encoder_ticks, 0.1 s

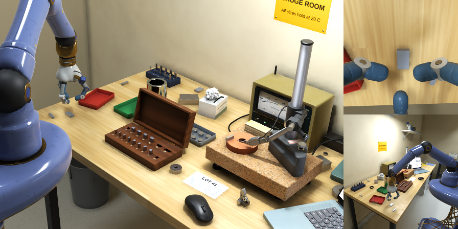R joints -41 57 -1 80 1 44 -109, 478 353 66, -1 -1 -100, -85 53 0, 32, tips 0 -24 133, 21 12 133, -21 12 132. Torso joints 572. Base. Camera -467 -1067 942, 64 60 -48, 70 -71 3
1584,2691,2036,2959,2064,2548,809,32,0,-24,133,21,12,133,-21,12,132,572,0,0,2048

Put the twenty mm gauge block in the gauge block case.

1587,2707,2047,2960,2047,2525,819,32,0,-24,133,21,12,133,-21,12,132,573,0,0,2048
